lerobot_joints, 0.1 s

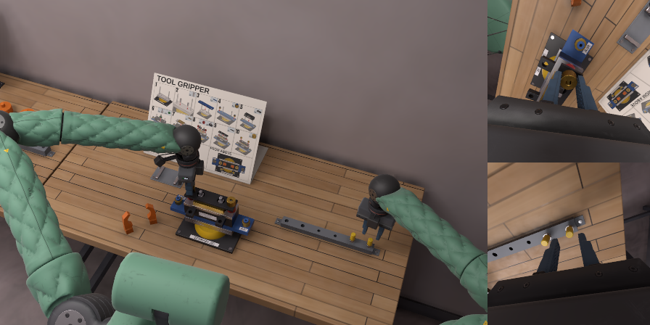R joints 101 56 -106 107 -86 81 58, 753 -314 92, 0 0 -100, -14 -99 0, 34. L joints 127 52 -127 121 -75 73 166, 654 250 175, 0 0 -100, 96 28 0, 26. Torso joints 596. Base. Camera -379 -325 1566, 63 24 -74, 36 -93 0
{"right_j1.pos": 101.3, "right_j2.pos": 55.9, "right_j3.pos": -106.5, "right_j4.pos": 107.3, "right_j5.pos": -86.3, "right_j6.pos": 80.9, "right_j7.pos": 58.2, "right_grip.pos": 31, "left_j1.pos": 126.6, "left_j2.pos": 51.8, "left_j3.pos": -126.9, "left_j4.pos": 121.2, "left_j5.pos": -74.8, "left_j6.pos": 73.3, "left_j7.pos": 166.1, "left_grip.pos": 24, "t1.pos": 595.6, "forward.pos": 0.0, "left.pos": 0.0, "turn_left.pos": 0.0}

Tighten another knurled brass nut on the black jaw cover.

{"right_j1.pos": 101.3, "right_j2.pos": 55.9, "right_j3.pos": -106.5, "right_j4.pos": 107.3, "right_j5.pos": -86.3, "right_j6.pos": 80.9, "right_j7.pos": 58.2, "right_grip.pos": 31, "left_j1.pos": 125.0, "left_j2.pos": 52.5, "left_j3.pos": -125.0, "left_j4.pos": 121.3, "left_j5.pos": -75.5, "left_j6.pos": 74.5, "left_j7.pos": 144.0, "left_grip.pos": 0, "t1.pos": 596.0, "forward.pos": 0.0, "left.pos": 0.0, "turn_left.pos": 0.0}
